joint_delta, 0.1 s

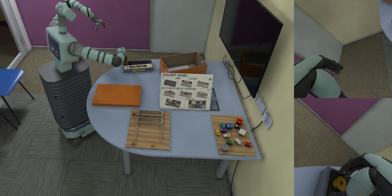R joints 61 63 -69 103 70 -49 41, 532 -189 60, 0 -2 -100, 82 57 -1, 37, tips 13 14 104, 20 64 105, 6 64 105. L joints 115 64 -79 125 107 -99 119, 460 100 333, 0 0 -100, -100 0 0, 81, tips 13 10 103, 18 -89 104, 3 -89 105. Torso joints 219. Base. Camera -566 -1852 1419, 47 56 -68, 77 -63 2

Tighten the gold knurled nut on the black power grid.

R527498483415809550017499t500500500i500500500m500500500 B500500500
